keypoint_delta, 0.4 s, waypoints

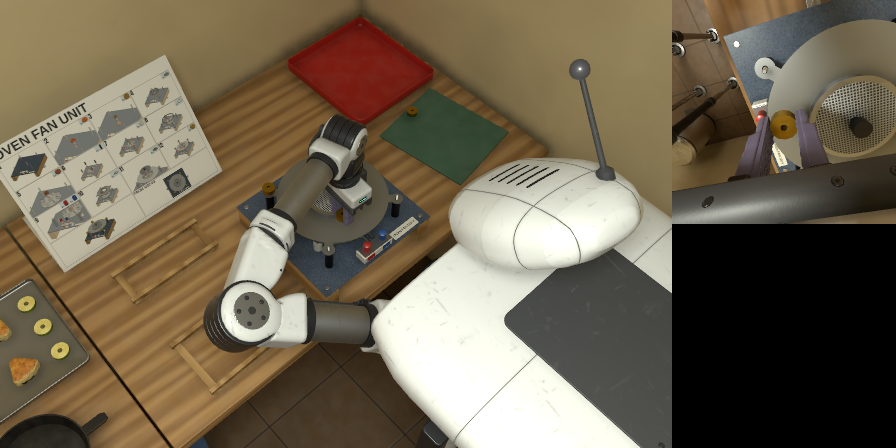R 15 1116 786, 0 100 1, -63 -1 78, 24. Base. Camera 1311, 0 83 56, 100 0 0

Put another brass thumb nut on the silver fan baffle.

R472523464487500519514500479 B500500500
